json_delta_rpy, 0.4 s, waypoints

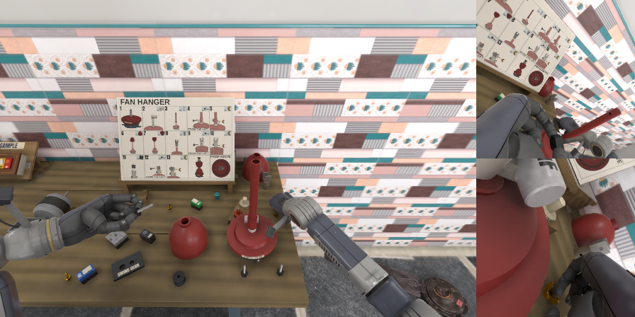R 639 -155 743, 26 -24 -93, 85 51 10, 7, tips 17 31 107, 18 63 108, 7 43 74, -10 40 66, -21 39 60. L 416 202 1020, -2 -99 -14, -98 -1 17, 5, tips 19 -32 107, 18 -59 108, 6 -45 63, -10 -43 56, -22 -41 51. Base. Head 0 36. Camera 121 1 1378, 81 0 -59, 0 -100 0

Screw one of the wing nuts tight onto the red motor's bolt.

{"right": {"position": {"x": 0.4, "y": 0.0, "z": -3.3}, "rotation": {"roll": 0.1, "pitch": -0.1, "yaw": 0.0}, "grip": 0.03, "thumb": {"thumb_x": 0.9, "thumb_y": 5.0, "thumb_z": 0.0}, "index": {"index_x": 1.0, "index_y": -6.0, "index_z": 0.0}, "middle": {"middle_x": 0.0, "middle_y": 0.1, "middle_z": 0.2}, "ring": {"ring_x": -0.1, "ring_y": -0.1, "ring_z": -0.4}, "little": {"little_x": 0.3, "little_y": 0.0, "little_z": 0.0}}, "left": {"position": {"x": 0.0, "y": 0.1, "z": 0.0}, "grip": 0.00, "thumb": {"thumb_x": 0.5, "thumb_y": -16.0, "thumb_z": -8.9}, "index": {"index_x": 3.6, "index_y": 16.4, "index_z": -10.5}, "middle": {"middle_x": 0.0, "middle_y": 0.0, "middle_z": -0.1}, "ring": {"ring_x": -0.1, "ring_y": -0.2, "ring_z": -0.4}, "little": {"little_x": 0.4, "little_y": 0.0, "little_z": 0.0}}}
